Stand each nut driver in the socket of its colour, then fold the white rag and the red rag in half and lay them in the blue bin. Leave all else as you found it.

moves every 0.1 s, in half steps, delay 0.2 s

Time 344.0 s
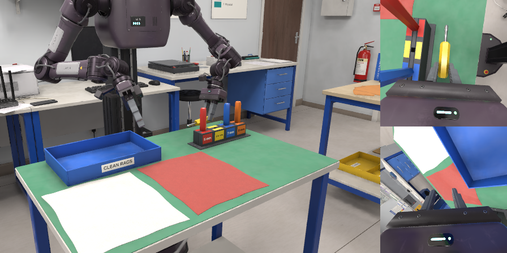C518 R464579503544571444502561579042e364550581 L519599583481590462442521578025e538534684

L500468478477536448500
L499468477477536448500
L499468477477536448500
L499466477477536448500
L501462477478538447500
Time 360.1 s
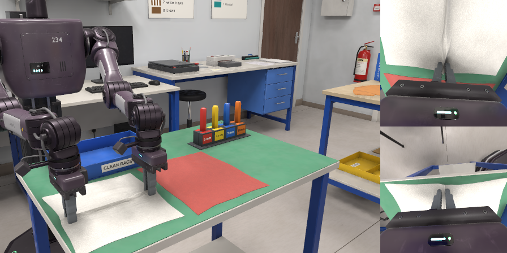C518 R433615422500600499438501579009e367567485 L476615455500600500438501579003e439564539

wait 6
R498502504 L498500504
R498490504e505478497 L498488504e502476496
R498474504e503462498 L498472504e502460496
R496458505500500500495e504450495 L499458506e504448495
R496448505e504448495 L497450507500500500500e503446493
R497440502e505446494 L498442504e503444493
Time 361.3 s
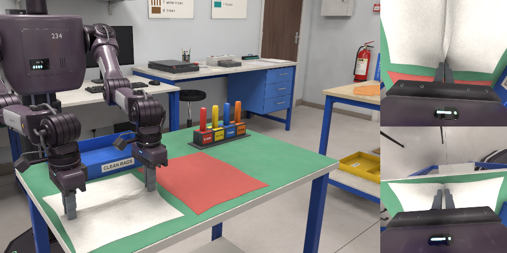C518 R433610422500600500438500579007e367562485 L476610455500600500438500579003e439559539

R499448503e505446494 L498448501e504446492
R499512503e502488496 L498512504e504488495
Re502522496 Le502520496
hold
hold
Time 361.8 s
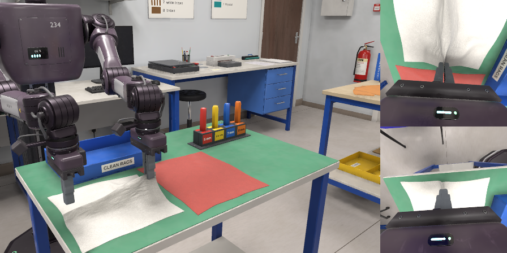C518 R433606423499600500438500579000e367558485 L476606456500600501438499579003e438555539

hold
hold
hold
hold
L499498503
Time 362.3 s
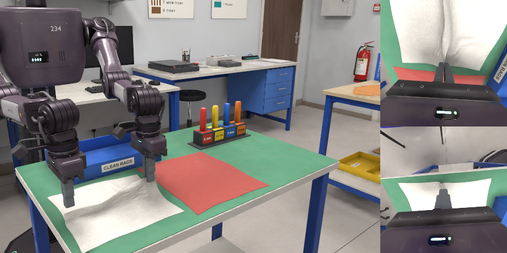C518 R433605422500600500438500579000e367558485 L476605456500600500438500579003e438555539

R497498502
R497498502500500500540
R497498502500500500540
R498498504500500500540
R498498504500500500540
R499498503500500500528
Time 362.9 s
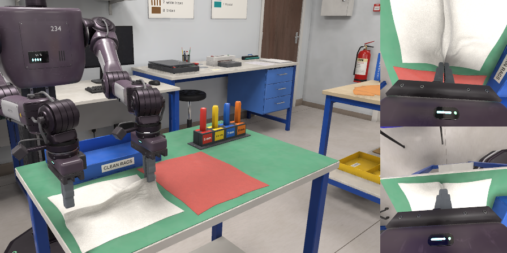C518 R433605422500600500438500579009e367558485 L476605456500600500438500579003e438555539

hold
hold
hold
R498504504
R501514504
R505524507
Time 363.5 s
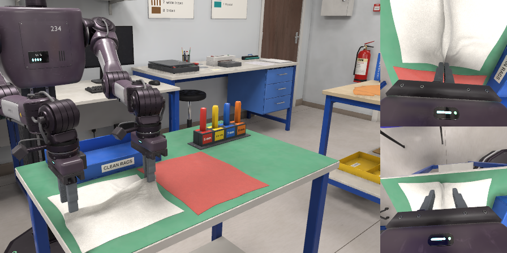C518 R433605422500600500438500579044e367558485 L476605456500600500438500579003e438555539

R507530507
R505530507
R501524504
R498518504
R497512502
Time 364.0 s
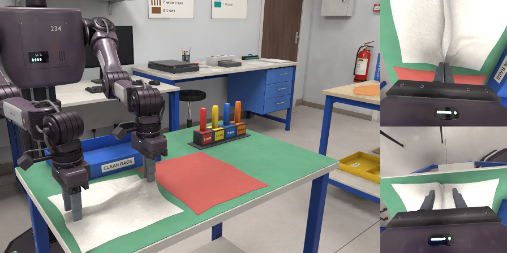C518 R435613423500600500438500579044e368558485 L476605456500600500438500579003e438555539

R497506502
hold
R496504505500500500490
hold
R495504506500500500490
